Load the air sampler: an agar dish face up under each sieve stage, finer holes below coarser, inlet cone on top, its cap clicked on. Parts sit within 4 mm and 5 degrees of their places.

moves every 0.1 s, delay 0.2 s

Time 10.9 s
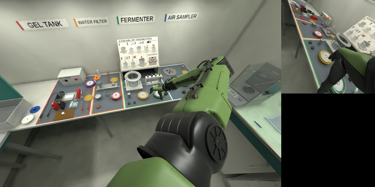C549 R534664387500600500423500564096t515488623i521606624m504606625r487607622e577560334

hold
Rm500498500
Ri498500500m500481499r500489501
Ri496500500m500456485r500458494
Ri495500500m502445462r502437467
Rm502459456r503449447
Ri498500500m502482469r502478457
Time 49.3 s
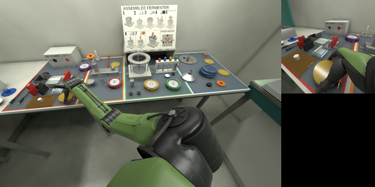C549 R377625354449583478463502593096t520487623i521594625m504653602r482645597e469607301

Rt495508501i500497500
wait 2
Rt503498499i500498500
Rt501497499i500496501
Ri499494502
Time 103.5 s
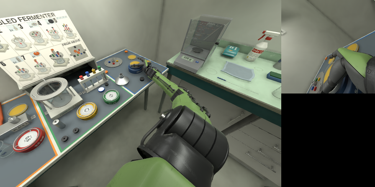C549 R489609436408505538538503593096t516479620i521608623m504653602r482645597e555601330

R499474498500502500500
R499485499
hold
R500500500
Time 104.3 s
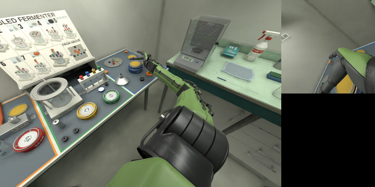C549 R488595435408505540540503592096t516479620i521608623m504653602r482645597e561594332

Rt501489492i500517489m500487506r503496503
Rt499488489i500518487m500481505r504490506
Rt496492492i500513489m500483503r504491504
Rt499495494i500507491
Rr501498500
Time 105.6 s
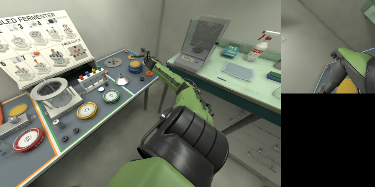C549 R493592441416512553553501585096t515476616i521619616m504619618r487619614e560592333

R520482510496516493500t500499500
R521481507496516493500t500505502m499500500
R521481504495516492500t500515506i500494502m500496500
R521480502494515492500t500502501i500500501m500499500
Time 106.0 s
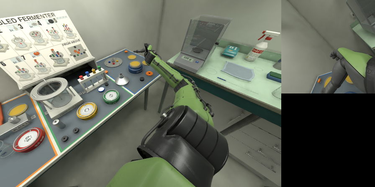C549 R502585447433523570572498569096t515474615i521616617m504617619r487617615e557590336

R522479499493515492500t500502501i500498501m500498501
R523478495492514492500t500508503i500495502m500497502
R522476491491514491500t500496498i500501499m500501500
R522475488490512491500t500494498
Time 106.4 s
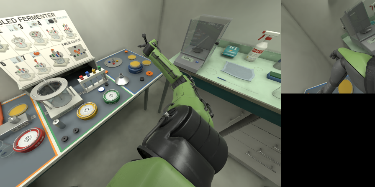C549 R512577447453537580585495552096t515481619i521614619m504615619r487617615e554587339

R521475484489511491500m500503499
R520475481489510491500
R518476478488508492500
R516479477488506492500
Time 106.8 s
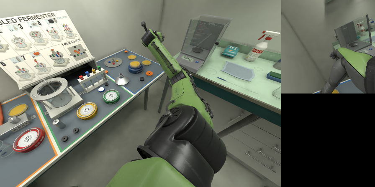C549 R521568442473554580592490538096t515478618i521616618m504616619r487617615e551582342

R512487479489505494500
R509495484492503496500
R504499492496502497500
hold
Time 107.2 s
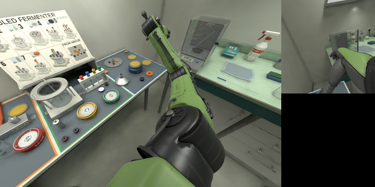C549 R528561433485568572594486532096t515477618i521616618m504616619r487617615e550577344

R500500499499500500500
hold
hold
hold
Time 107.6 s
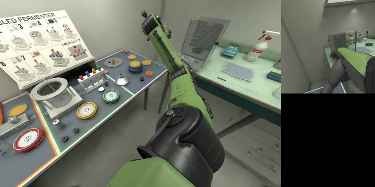C549 R529561431487570570594485532096t515477618i521616618m504616619r487617615e550577344

B497500506
B493500517
B488500531
R499499499 B483499543
B478499554
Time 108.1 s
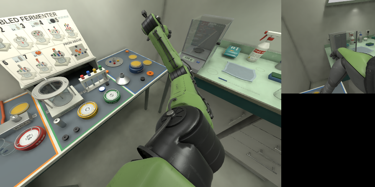C549 R529561431487570570594486532096t515477618i521616618m504616619r487617615e550577344

R499500499 B474499562
B471498569
B469498575
R498499500 B468498578
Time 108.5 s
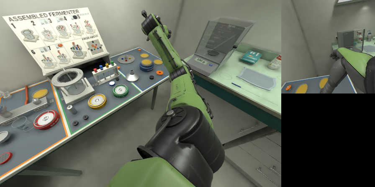C549 R528561431487570570594486532096t515477618i521616618m504616619r487617615e550577344

B468498578
B468497579
R500500500500500500500 B470498575
B472498569
